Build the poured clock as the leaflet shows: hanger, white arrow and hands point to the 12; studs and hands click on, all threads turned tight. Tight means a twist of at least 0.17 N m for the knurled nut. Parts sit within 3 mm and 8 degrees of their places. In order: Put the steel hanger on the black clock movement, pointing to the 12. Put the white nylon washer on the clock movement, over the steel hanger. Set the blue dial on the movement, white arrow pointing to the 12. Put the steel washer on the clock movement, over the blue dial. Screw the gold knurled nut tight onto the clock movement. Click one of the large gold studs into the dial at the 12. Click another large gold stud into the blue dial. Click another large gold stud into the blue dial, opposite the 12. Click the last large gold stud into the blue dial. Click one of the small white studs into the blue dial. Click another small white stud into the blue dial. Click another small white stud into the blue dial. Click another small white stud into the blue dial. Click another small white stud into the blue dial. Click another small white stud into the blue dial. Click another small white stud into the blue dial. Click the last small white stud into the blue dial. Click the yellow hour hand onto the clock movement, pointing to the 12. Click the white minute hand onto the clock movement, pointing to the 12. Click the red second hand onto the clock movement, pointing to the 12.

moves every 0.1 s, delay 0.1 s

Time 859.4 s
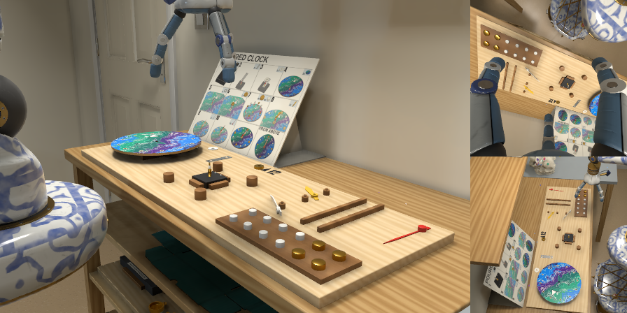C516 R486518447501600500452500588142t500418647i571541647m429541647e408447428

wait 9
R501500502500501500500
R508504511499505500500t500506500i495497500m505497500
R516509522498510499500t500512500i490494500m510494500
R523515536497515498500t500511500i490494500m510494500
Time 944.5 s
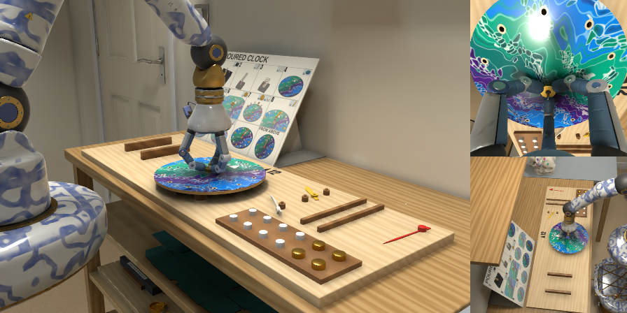C516 R485576493500600500600500499018t500483632i515506632m485509632e434459463

R501500499499560499500
R501500498499559499500
R501500499500559499500
R501500499500559499500e488505515
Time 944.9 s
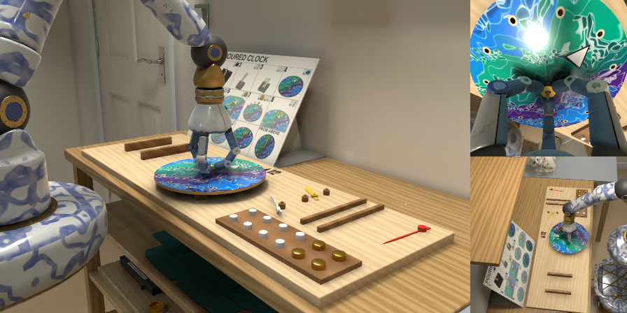C516 R485576493500600500563500422018t500483632i515506632m485509632e430461468

R501500499500560500500
R500500499499559500500
R500500499499559499500
R500500500499559499500e486510519
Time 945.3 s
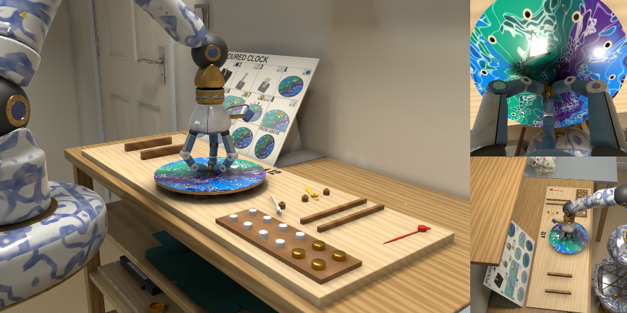C516 R486577493499600500481500402018t500483632i514507632m484509632e426463474

R500499500500559500500
R501499500500559500500e485514520
R501500500499560499500
R500500501499556499500i492496494m509496495e480524529
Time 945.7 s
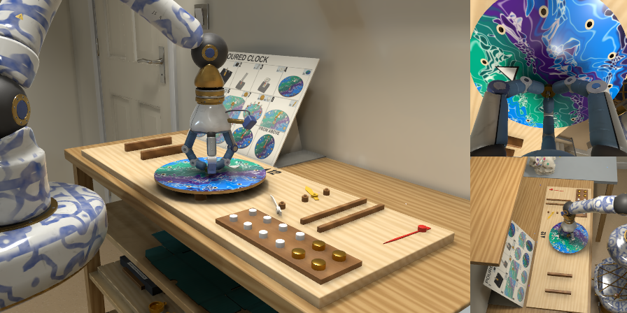C516 R485577493499600500413500451018t500484632i514508632m484509632e420467482

R501500501500535500500e485520524
hold
R501500500500502500500i490496494
Ri490495494
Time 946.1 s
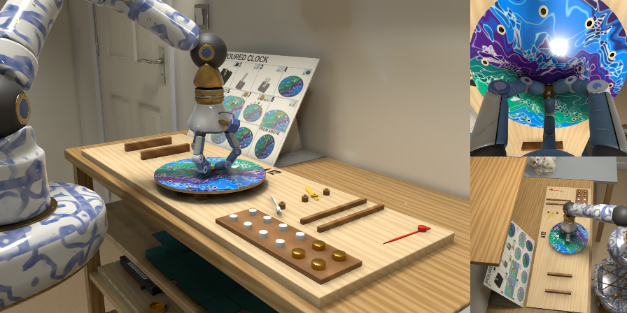C516 R485577493500600500400500492018t500484631i515508632m485510632e415474490

hold
Rt500503498i492496495m506496496
Rt500501500i497499499m502498499
Rt500499500i501500500m499500500e498504504
Rt500498500i501501500m499501500
Rt500497500i502501499m498501500
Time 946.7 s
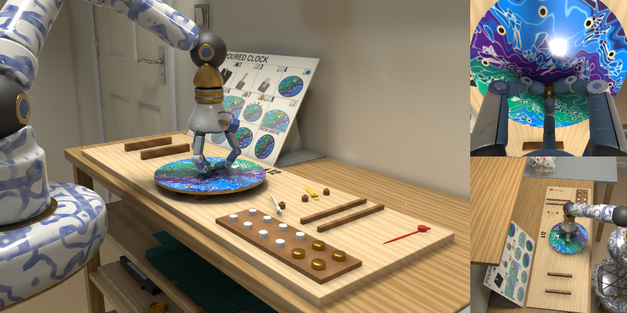C516 R485576493500600500400500493018t500484631i515508633m485511632e414475491

R500500500t500497500i502501500m497501500
Rt500496500i503502500m496502500
Ri503502500m498501500
Rt500497501m499500500
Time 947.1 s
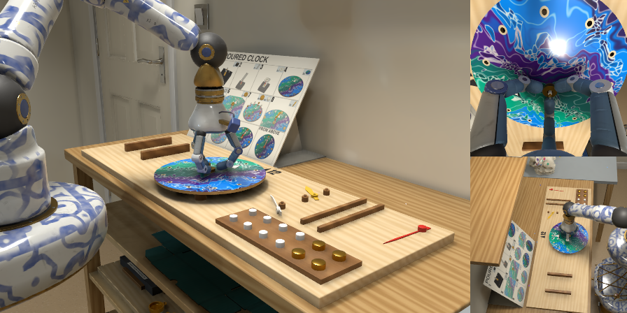C516 R486576493500600500400500492025t500480631i518509633m482512632e414475491

Ri501501500
R500500500500495500500m500499500e499502501
R500499500500475500500i500501500e501498498
R500499500500454500500m500499500
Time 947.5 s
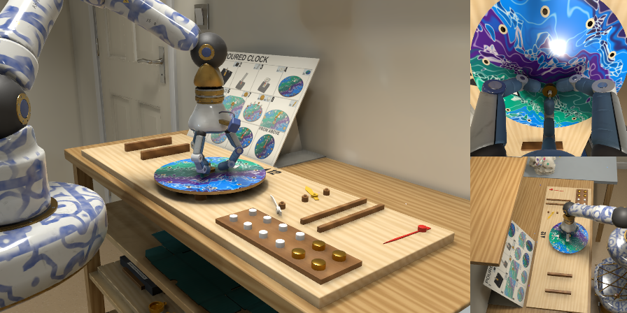C516 R485577493500600500401500489029t500478632i520511632m481512632e414476492

R500500499500443501500
R500500499500441500500e515481478
R500499500500441500500
R500499500500441500500
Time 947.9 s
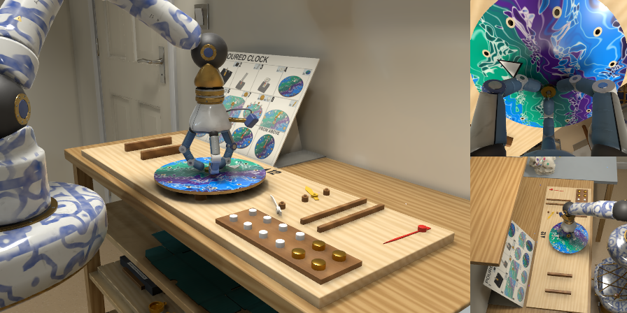C516 R485577493500600500435500424029t500477632i520511633m481511632e418470485

R500500500500440501500
R500500500501441501500
R500499500501441501500
R500499500500441500500
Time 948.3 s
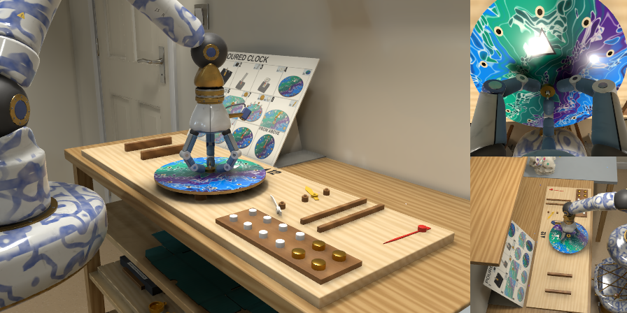C516 R486576493500600500516500401029t500477632i520511633m481511632e423465477

R500500500500441500500
R500500499501441501500
R500500499501441501500
R500500500500441500500e508497490
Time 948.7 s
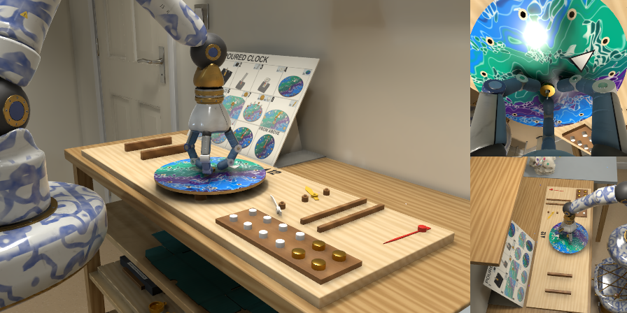C516 R486576493500600500586500449029t500477632i520511633m481511632e428461470

R500500500500440500500
R500500500500441501500
R500500499500441501500
R500500500501441501500
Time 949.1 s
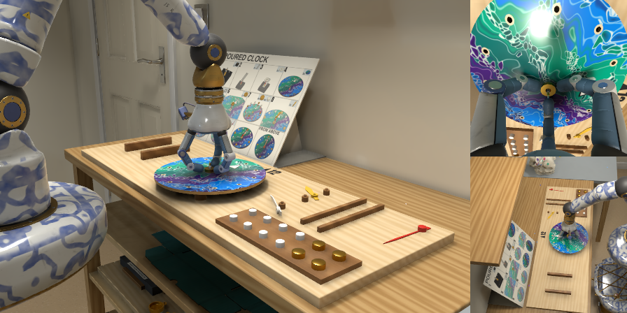C516 R486576493500600500594500533029t500477632i520511633m481511632e432460466

R500500500501441501500
R500500500500441501500
R500499500500441500500
R500499500501441500500
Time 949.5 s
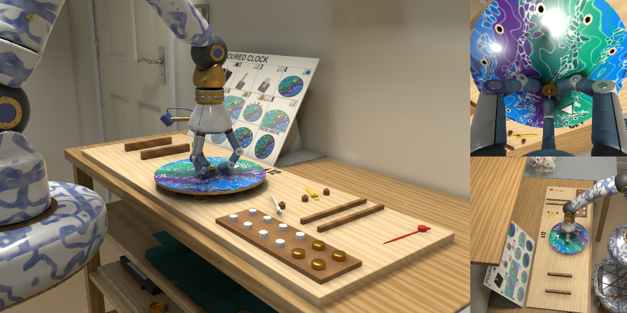C516 R486576493500600500535500594029t500477632i520511633m481511632e436459460

R500500500501440501500e506499492
R499500500500440501500
R499500501500441500500
R500500500501441500500
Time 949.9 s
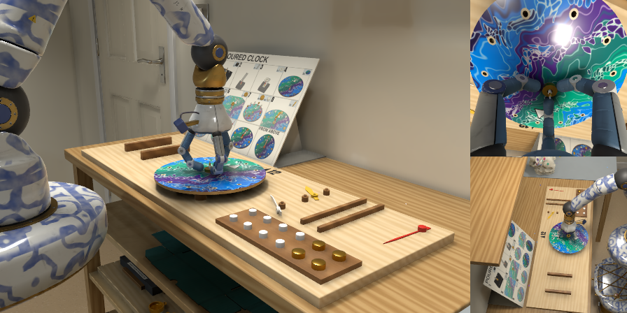C516 R485576493500600500451500587029t500477632i520511633m481511632e439459457

R500500500501441500500
R500500500500441500500
R500499500500441501500
R500500500501441501500
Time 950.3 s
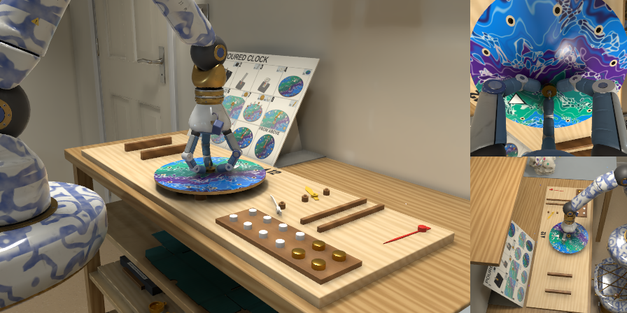C516 R486576493500600500402500519029t500477632i520511633m481511632e442459452

R500500499501441500500
R499500499501444500500e513503485
R500500500500465500500
R501500500500487500500
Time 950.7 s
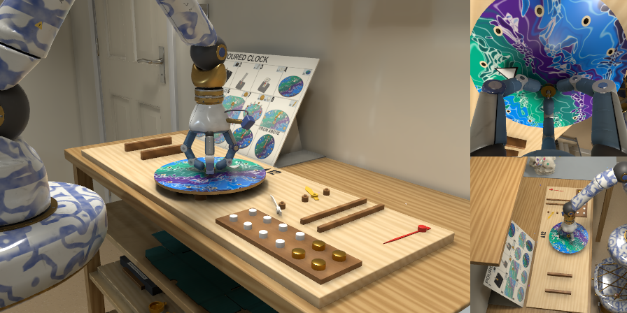C516 R485576493500600500421500438029t500477632i520511633m481511632e447460447

hold
hold
Rt500503500i498499500m502499500e503501496
R499500501t500505500i496497500m504498500
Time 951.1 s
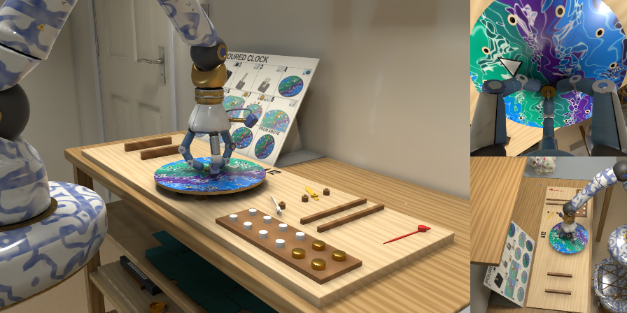C516 R486576493500600500429500429029t500477632i520511633m481511632e448460446

hold
R499500500500504500500t500504500i496497500m504498500e503501497
R500500500500524500500t500503500i498499500m504498500
R500500500500546500500t500499500i500501500m504497500
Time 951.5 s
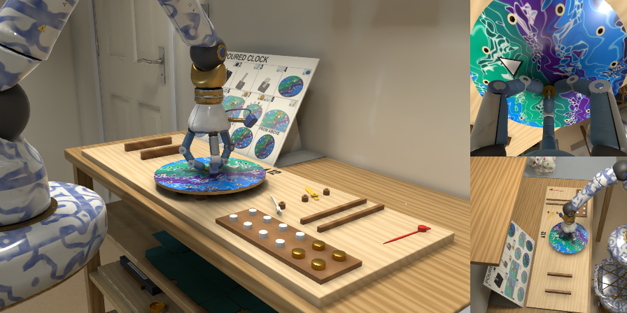C516 R485576493500600500428500431021t500482633i516509633m484509632e449460444

R500500500500557500500t500501499i496499498m503498498
R501500500500559500500t500504497i493496495m505496495
R501500499499560500500t500507496i490494494m507494494
R500500499499560500500i492495495
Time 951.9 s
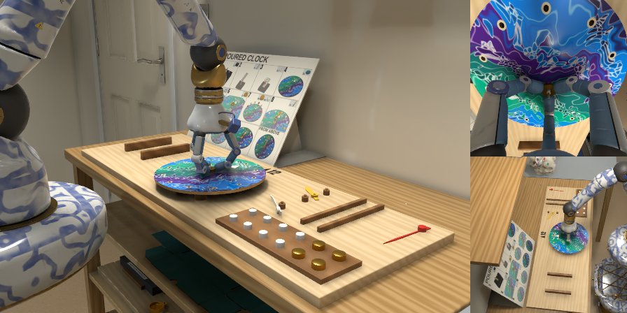C516 R485576493500600501400500499018t500483632i515509632m486509632e446459448

R500501500499559500500
R500501500499559500500
R500500500499559500500
R500501500499559499500
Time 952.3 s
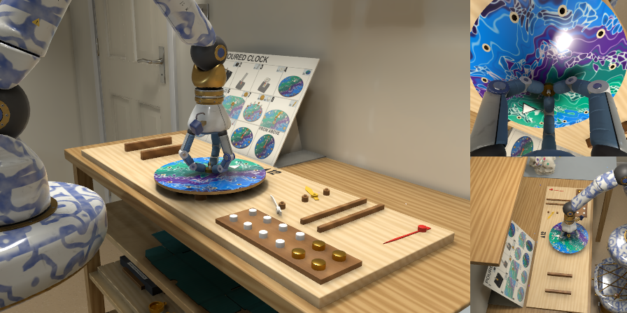C516 R485576493500600500435500576018t500483632i515509632m486509632e442459452

R500501500499560499500
R500501499500560500500
R500500500500559500500
R500500500499559500500
